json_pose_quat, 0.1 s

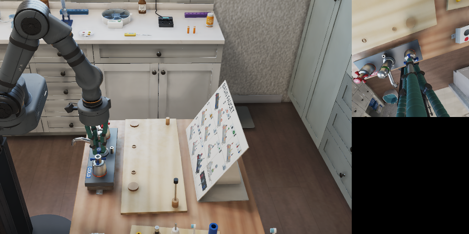R 371 -124 166, 1 0 -100, 40 -92 0, 20. Base. Camera 532 -1168 1093, 9 79 -60, 100 -8 4
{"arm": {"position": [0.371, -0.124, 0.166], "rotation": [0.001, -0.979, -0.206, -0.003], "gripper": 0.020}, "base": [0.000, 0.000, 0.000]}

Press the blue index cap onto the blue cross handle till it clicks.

{"arm": {"position": [0.367, -0.126, 0.157], "rotation": [-0.002, -0.980, -0.199, 0.001], "gripper": 0.010}}
